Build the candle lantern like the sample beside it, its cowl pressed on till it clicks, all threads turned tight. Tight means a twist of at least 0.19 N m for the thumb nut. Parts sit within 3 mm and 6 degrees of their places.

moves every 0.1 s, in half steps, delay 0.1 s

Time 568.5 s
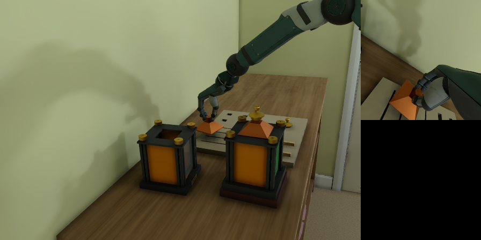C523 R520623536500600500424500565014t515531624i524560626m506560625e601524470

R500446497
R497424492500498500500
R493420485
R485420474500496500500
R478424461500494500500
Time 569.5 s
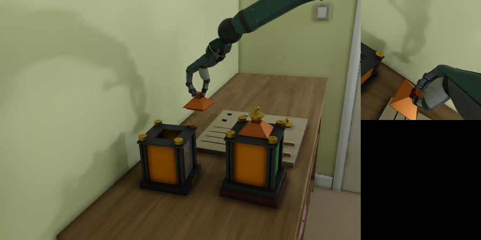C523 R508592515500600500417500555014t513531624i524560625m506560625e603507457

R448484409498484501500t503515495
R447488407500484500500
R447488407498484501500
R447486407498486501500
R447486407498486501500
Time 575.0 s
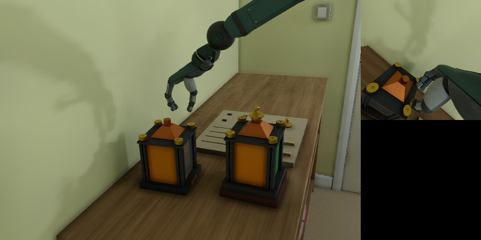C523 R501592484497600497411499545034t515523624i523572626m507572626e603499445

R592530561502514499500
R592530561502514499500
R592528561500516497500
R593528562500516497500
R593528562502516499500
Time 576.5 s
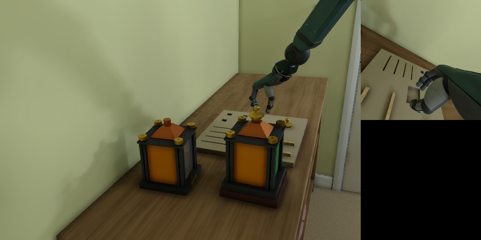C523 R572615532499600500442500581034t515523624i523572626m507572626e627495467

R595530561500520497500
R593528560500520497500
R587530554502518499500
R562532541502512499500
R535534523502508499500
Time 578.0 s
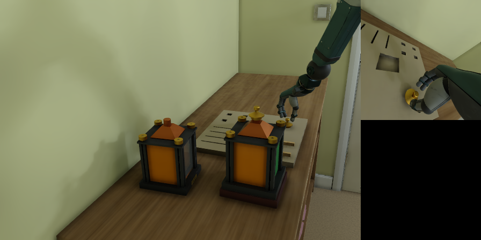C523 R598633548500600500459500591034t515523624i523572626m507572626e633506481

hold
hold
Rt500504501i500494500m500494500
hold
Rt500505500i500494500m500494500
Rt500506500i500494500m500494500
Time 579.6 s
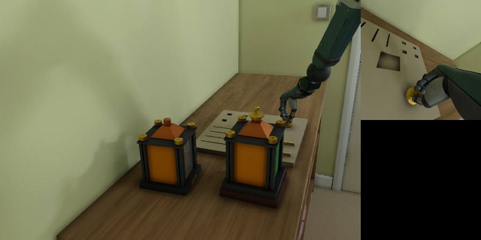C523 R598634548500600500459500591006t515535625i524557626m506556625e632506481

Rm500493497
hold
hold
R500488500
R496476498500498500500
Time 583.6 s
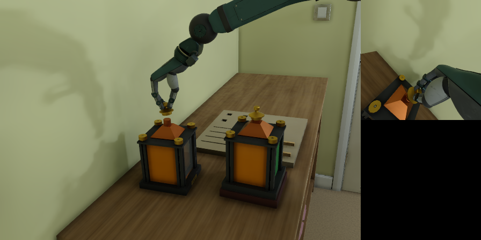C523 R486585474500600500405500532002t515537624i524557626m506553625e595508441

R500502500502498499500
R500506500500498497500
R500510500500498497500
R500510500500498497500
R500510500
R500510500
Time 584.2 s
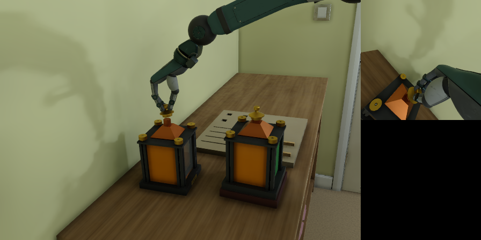C523 R486587474502600500405502531002t515537624i524557626m506553625e594509441

R500510500
R500510500
R500508500
Rt503512496i498490496m501500500
hold
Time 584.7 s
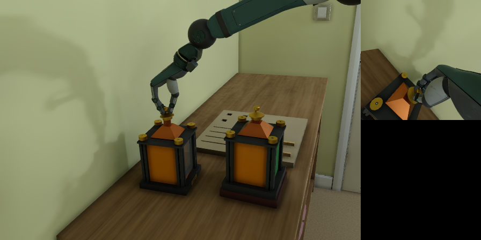C523 R486589474502600501405501531002t515537624i524556626m506553624e593510441

hold
Rt501506498i499495498
Rt499500500i499500500m499500500
Rt499498500i500502500m500502500
Rt500496500i500504500m500505500
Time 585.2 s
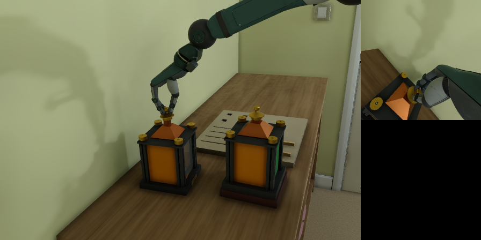C523 R486589474502600501405502531004t515536624i524557626m506553624e593510442

Rt500494500i500508500m500511501
R500502500t500494500m500512502
Rt500497500i499504500m500507501
hold
Ri500499500
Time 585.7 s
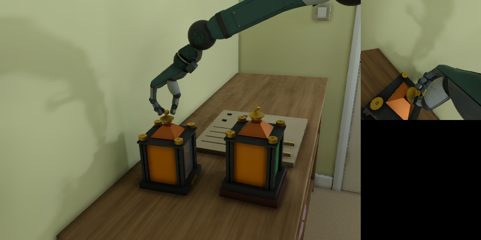C523 R486590474502600501405502531020t515530624i524564626m506564625e593510442

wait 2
R500508500500502503500
R500518500
R500520500500502503500
R499518498
R502518499
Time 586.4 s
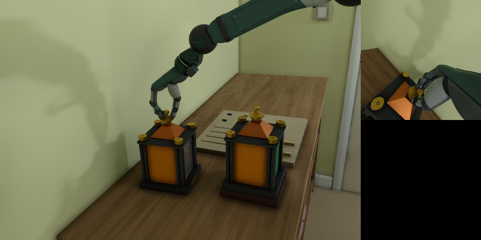C523 R485592474500600500405500532019t515530624i524564626m506564624e593511442

R502524499
R502528499
R502534499m501501502
Rm501501503
hold
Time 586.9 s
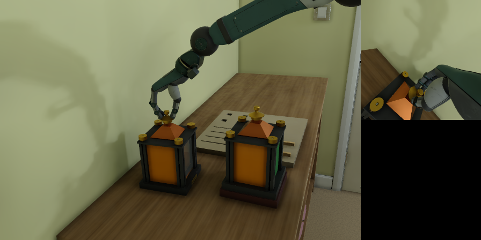C523 R485593474498600501405498532020t515529624i524564626m506563624e593511442

hold
R502516496t500502500m500502503
R502498496t500496500i500506500m500509504
R502476496t500495500m500510503
R503454498t500494500m500510502
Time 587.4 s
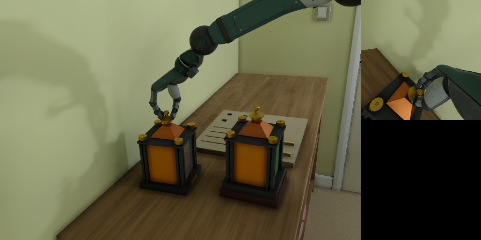C523 R485591474500600500405500532027t515526624i524568626m507569627e593510441

R512434496t500485500i500514500m500514499
R526434491i500513500m500510498
R555448480
R584466471
R599476468
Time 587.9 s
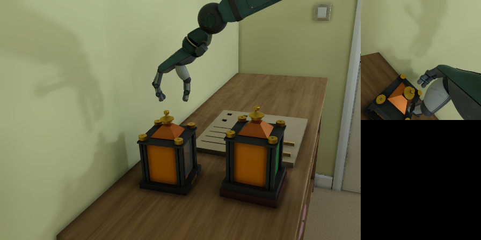C523 R496577470500600500405500532055t515512624i524582626m507582625e604496438

R600480469
R598482470
R591482471
R573486477
R551490484
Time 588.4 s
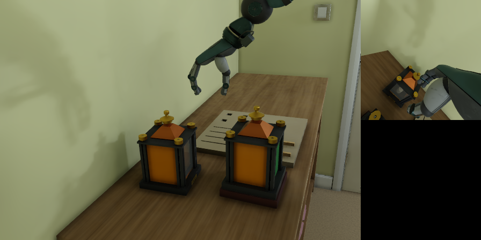C523 R520572463499600501405499532056t515511624i524582626m507582625e624481431

R527496492
hold
hold
hold
hold
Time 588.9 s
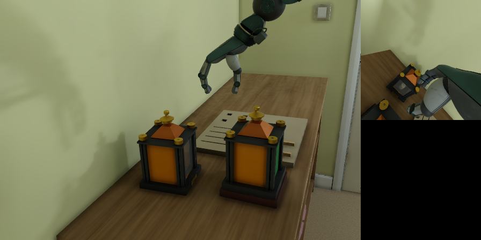C523 R524572462500600500405500532056t515511624i524582626m507582625e627479430

hold
hold
hold
hold
hold
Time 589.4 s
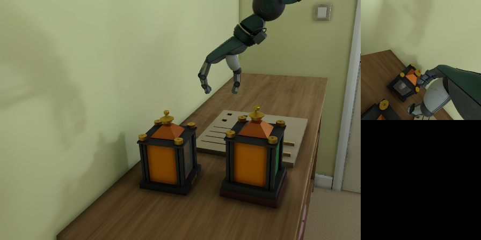C523 R524572462500600500405500532056t515511624i524582626m507582625e627479430

hold
hold
hold
hold
hold
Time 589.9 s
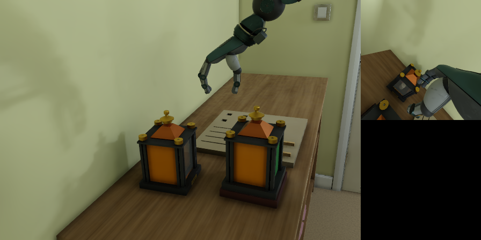C523 R524572462500600500405500532056t515511624i524582626m507582625e627479430

done
